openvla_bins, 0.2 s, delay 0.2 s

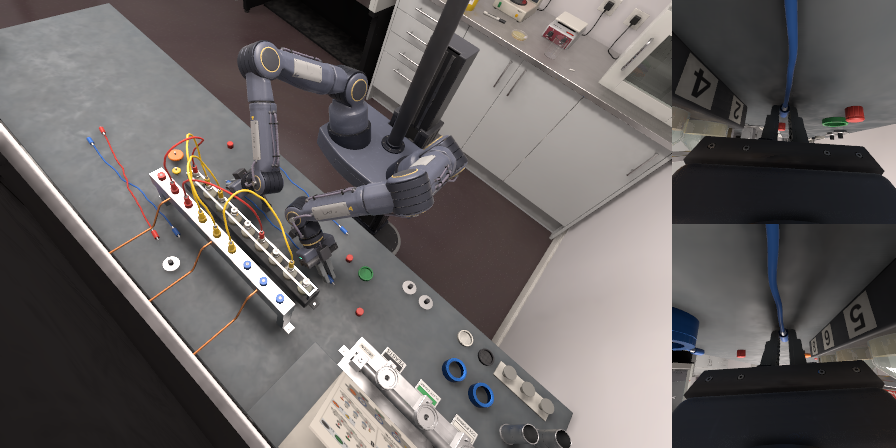R -344 -133 1130, -68 -6 73, -60 61 -51, 12. L -22 157 1021, 34 85 39, 73 -50 47, 13. Base. Camera 956, 18 -52 -84

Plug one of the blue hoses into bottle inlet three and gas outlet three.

129 126 124 124 132 124 1 128 126 124 132 125 131 1 128 128 128
